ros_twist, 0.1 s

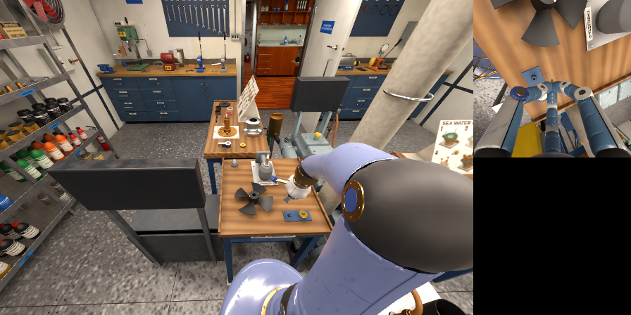R 428 -86 113, 28 -3 -96, 64 -74 21, 0, tips 0 -7 146, 7 4 146, -7 4 146. Base. Camera 24 149 683, 75 -2 -66, -3 -100 0

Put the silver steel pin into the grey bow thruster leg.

twist: {linear: {x: 0.124, y: 0.051, z: 0.028}, angular: {x: -0.05, y: -0.66, z: -0.15}}
gripper: {position: 0.001}
thumb: {thumb_x: 0.000, thumb_y: 0.000, thumb_z: 0.000}
index: {index_x: 0.000, index_y: 0.000, index_z: 0.000}
middle: {middle_x: 0.000, middle_y: 0.000, middle_z: 0.000}
cmd_vel: {linear: {x: 0.000, y: 0.000}, angular: {z: 0.00}}
